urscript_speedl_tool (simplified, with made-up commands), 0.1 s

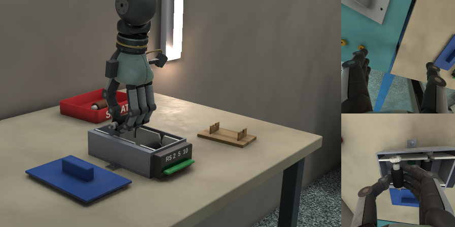R -84 326 964, -10 99 9, 76 14 -64, 20, tips 0 -20 144, 23 17 147, 0 17 147, -23 17 146. L -290 242 606, 0 100 0, 43 0 90, 126, tips 0 76 145, 23 -74 147, 0 -74 147, -23 -74 147. Base. Camera 401, 1 31 95, 100 -3 0

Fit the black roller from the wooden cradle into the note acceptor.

right: speedl(in_tool([0.011, 0.003, 0.026, -0.04, 0.02, 0.04]), a=5)
right: rq_move(245)
right: set_thumb([0.000, 0.000, 0.000])
right: set_index([0.000, 0.000, 0.000])
right: set_middle([0.000, 0.000, 0.000])
right: set_ring([0.000, 0.000, 0.000])
left: speedl(in_tool([0.000, 0.000, 0.000, 0.00, 0.00, 0.00]), a=5)
left: rq_move(0)
left: set_thumb([0.000, 0.000, 0.000])
left: set_index([0.000, 0.000, 0.000])
left: set_middle([0.000, 0.000, 0.000])
left: set_ring([0.000, 0.000, 0.000])
set_base([0.000, 0.000, 0.00])
